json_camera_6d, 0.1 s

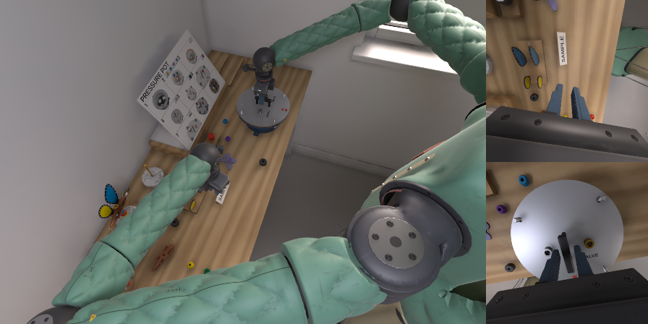R 87 -273 1243, 4 51 86, 33 -82 47, 28. L -98 93 986, 4 50 86, 82 47 -31, 18. Base. Camera 1073, -4 -50 -86
{"right": {"position": [0.087, -0.273, 1.243], "rotation": [-0.942, -0.268, 0.199, 0.332, -0.819, 0.468], "gripper": 0.028}, "left": {"position": [-0.098, 0.093, 0.986], "rotation": [0.566, -0.725, 0.392, 0.823, 0.473, -0.314], "gripper": 0.018}, "base": [0.000, 0.000, 0.000]}

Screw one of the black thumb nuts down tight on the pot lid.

{"right": {"position": [0.087, -0.274, 1.239], "rotation": [-0.942, -0.268, 0.199, 0.332, -0.819, 0.468], "gripper": 0.028}, "left": {"position": [-0.098, 0.093, 0.986], "rotation": [0.566, -0.725, 0.393, 0.824, 0.473, -0.314], "gripper": 0.018}, "base": [0.000, 0.000, 0.000]}
